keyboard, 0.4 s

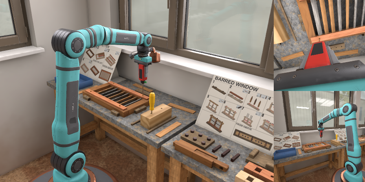R 35 598 1577, 0 100 0, -71 0 70, 42. Camera 797, 0 41 91, 100 1 0

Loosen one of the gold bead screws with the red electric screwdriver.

> f4 s1 x10
